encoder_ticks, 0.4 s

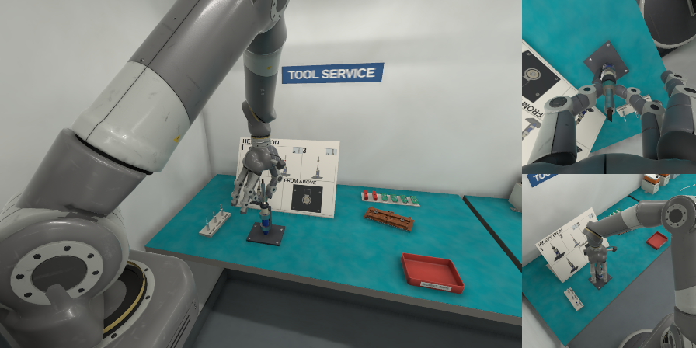R joints 42 42 44 104 -53 58 -135, 596 -82 170, 0 0 -100, -76 65 0, 16, tips 0 -21 175, 30 95 176, 0 18 177, -30 94 177. Torso joints 825. Base. Camera -97 -284 590, 87 26 -43, 26 -96 -5
2527,2528,2546,3231,1446,2705,510,16,0,-21,175,30,95,176,0,18,177,-30,94,177,825,0,0,2048

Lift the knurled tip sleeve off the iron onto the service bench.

2599,2586,2658,3231,1319,2769,268,1,0,1,165,30,94,176,0,-16,159,-30,94,177,826,0,0,2048
